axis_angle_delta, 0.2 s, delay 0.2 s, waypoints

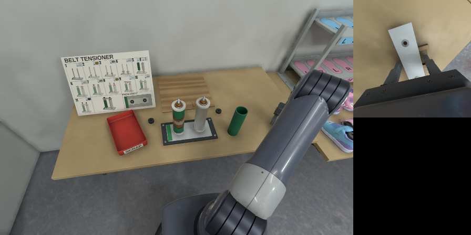R 458 -447 22, -1 0 -100, -69 -72 1, 62. Base. Head -8 51. Camera 17 141 729, 62 -9 -78, -14 -99 0

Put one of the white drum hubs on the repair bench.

position: 0.3 2.0 7.0; rotation: -0.04 0.33 -0.94 0.4; gripper: 7.3
base: 0.0 -0.1 0.0
head: -0.1 -0.1
